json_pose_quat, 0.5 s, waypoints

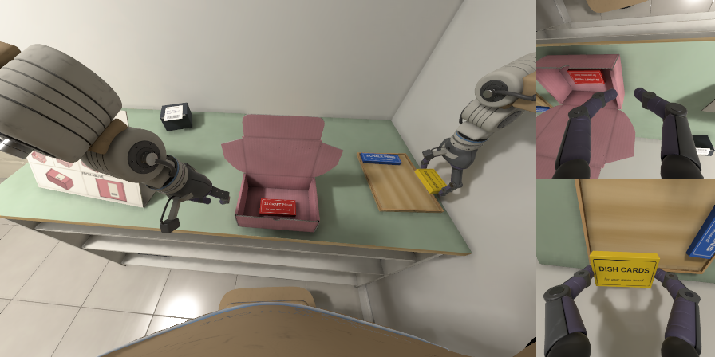R 442 -539 82, 0 -17 -98, 100 -1 1, 84, tips 0 -52 146, 0 48 147. L 338 121 151, 28 -20 -94, 15 98 -16, 24, tips 0 21 146, 0 -20 147. Base. Head -2 51. Camera 102 -4 524, 63 -2 -78, -3 -100 0
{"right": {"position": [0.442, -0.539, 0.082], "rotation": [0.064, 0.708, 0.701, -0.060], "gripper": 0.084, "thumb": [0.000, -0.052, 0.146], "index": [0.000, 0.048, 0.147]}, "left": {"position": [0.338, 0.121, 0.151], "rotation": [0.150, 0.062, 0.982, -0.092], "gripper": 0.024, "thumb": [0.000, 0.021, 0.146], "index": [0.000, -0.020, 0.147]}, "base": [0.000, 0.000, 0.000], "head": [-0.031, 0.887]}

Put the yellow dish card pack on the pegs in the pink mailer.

{"right": {"position": [0.390, -0.399, 0.206], "rotation": [0.083, 0.576, 0.812, -0.050], "gripper": 0.069, "thumb": [0.000, -0.032, 0.145], "index": [0.000, 0.020, 0.143]}, "left": {"thumb": [0.000, 0.020, 0.146], "index": [0.000, -0.020, 0.146]}}
